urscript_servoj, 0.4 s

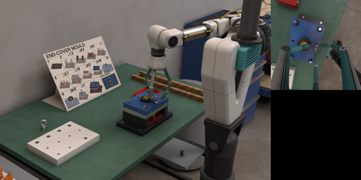R joints 76 62 -88 132 78 -87 -95, 435 -232 993, 0 0 -100, -97 25 0, 46, tips 0 -30 199, 26 15 199, -25 14 199. Torso joints 474. Base. Camera -413 1047 1735, 55 -73 -42, -79 -61 3
servoj([1.3287, 1.0885, -1.5430, 2.3109, 1.3596, -1.5109, -1.6636])
rq_move(188)
set_thumb([0.000, -0.030, 0.199])
set_index([0.026, 0.015, 0.199])
set_middle([-0.025, 0.014, 0.199])
set_torso([0.474])
set_base([0.000, 0.000, 0.0000])

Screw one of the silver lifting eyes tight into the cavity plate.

servoj([1.3293, 1.0900, -1.5445, 2.3131, 1.3599, -1.5098, -1.7241])
set_middle([-0.025, 0.015, 0.200])
set_base([0.000, 0.000, 0.0001])
